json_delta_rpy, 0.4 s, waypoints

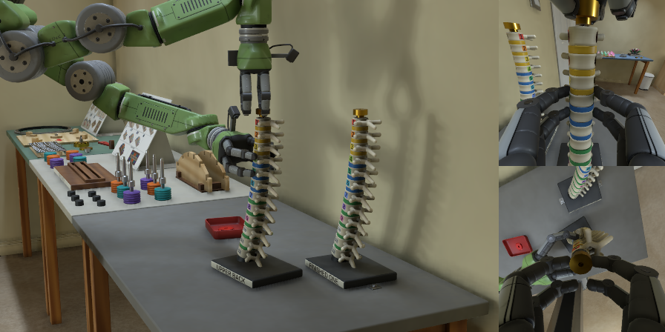R 602 -304 349, 0 0 -100, -20 -98 0, 23, tips 19 -21 131, 18 19 132, -18 14 130, -18 -13 130. L 615 -297 248, 29 -94 -17, -95 -30 0, 29, tips 19 22 146, 18 -23 146, -18 -24 146, -18 23 146. Base. Camera 213 -1712 520, 25 95 -19, 97 -26 -1

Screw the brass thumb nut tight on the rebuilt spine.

{"right": {"position": {"x": 1.8, "y": 5.4, "z": -1.0}, "rotation": {"roll": 0.1, "pitch": 0.1, "yaw": -17.3}, "grip": 0.07, "thumb": {"thumb_x": -0.2, "thumb_y": 5.0, "thumb_z": -2.0}, "index": {"index_x": 0.0, "index_y": -7.9, "index_z": -3.0}, "middle": {"middle_x": 0.0, "middle_y": -0.5, "middle_z": -0.8}, "ring": {"ring_x": 0.0, "ring_y": 0.6, "ring_z": -0.9}}, "left": {"position": {"x": 0.0, "y": -0.1, "z": -0.4}, "grip": 0.11, "thumb": {"thumb_x": 0.0, "thumb_y": -14.1, "thumb_z": -5.0}, "index": {"index_x": -1.0, "index_y": 21.9, "index_z": -8.8}, "middle": {"middle_x": -1.0, "middle_y": 22.0, "middle_z": -8.0}, "ring": {"ring_x": -1.0, "ring_y": -21.0, "ring_z": -7.9}}, "base": {"forward": -0.1, "left": 0.1, "turn_left": 0.0}}
